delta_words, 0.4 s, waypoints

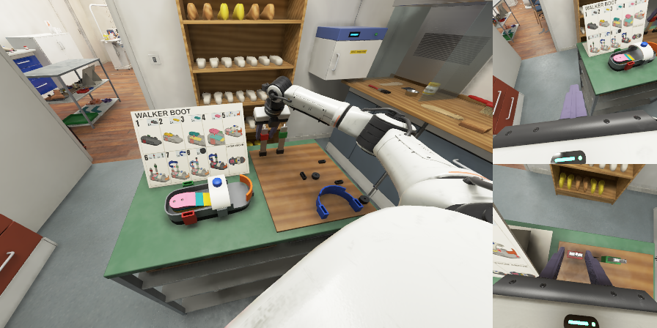R 82 402 643, -9 91 42, 98 0 20, 52. L -481 267 28, -6 65 76, 100 0 8, 0. Base. Head -35 42. Camera 526, 0 67 75, 100 0 0

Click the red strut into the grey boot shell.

R down 5 tipaway 0 close 40 L right 0 B500500500 E501500
